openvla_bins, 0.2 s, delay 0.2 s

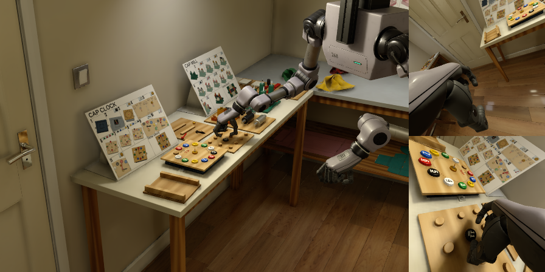R 98 2 2369, -1 91 42, -100 4 -9, 23, tips 15 20 109, 23 72 110, 5 44 74, -11 40 66, -27 38 59. L 435 163 1692, 0 91 42, 100 0 1, 28, tips 16 -17 109, 24 -76 110, 5 -43 74, -11 -40 66, -27 -38 59. Base. Camera 1037, 0 -91 -42

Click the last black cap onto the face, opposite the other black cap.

128 131 130 128 136 132 61 128 128 128 128 128 128 128 128 128 128 128 128 128 128 128 128 128 128 128 128 128 73 128 128 128 128 128 128 128 128 128 128 128 128 128 128 128 128 128 128
